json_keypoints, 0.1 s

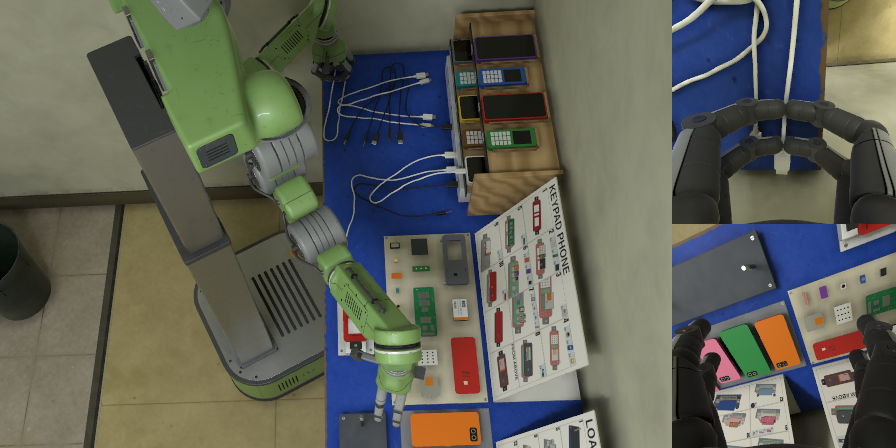R 98 -600 1007, 0 0 -100, 70 71 0, 126, tips 18 -74 147, 18 74 147, -18 74 147, -18 -74 147. L 412 288 817, 6 -4 -100, -83 55 -8, 0, tips 18 7 130, 18 -6 131, -18 -8 130, -18 8 130. Base. Camera -124 -968 2527, 17 44 -88, 88 -47 -6
{"right": {"points": [98.5, -600.2, 1126.9, 47.1, -652.4, 1007.0, 149.8, -548.5, 1006.8], "thumb": [18.4, -73.9, 146.7], "index": [18.4, 73.7, 146.7], "middle": [-18.4, 73.7, 146.7], "ring": [-18.4, -73.7, 146.7]}, "left": {"points": [404.8, 293.6, 936.7, 404.1, 293.9, 816.3, 420.7, 282.9, 817.8], "thumb": [18.4, 7.4, 130.5], "index": [18.4, -6.3, 131.0], "middle": [-18.4, -8.2, 130.1], "ring": [-18.4, 7.5, 130.0]}, "base": [0.0, 0.0, 0.000]}

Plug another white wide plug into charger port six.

{"right": {"points": [98.2, -600.2, 1126.7, 46.9, -652.6, 1006.8, 149.6, -548.6, 1006.6], "index": [18.4, 73.6, 146.7], "middle": [-18.4, 73.6, 146.7], "ring": [-18.4, -73.6, 146.7]}, "left": {"points": [404.7, 293.3, 951.5, 403.7, 293.5, 831.1, 420.3, 282.5, 832.6], "thumb": [18.4, 4.0, 128.1], "index": [18.4, 0.3, 126.8], "middle": [-18.4, -3.4, 127.4], "ring": [-18.4, 3.0, 127.6]}}
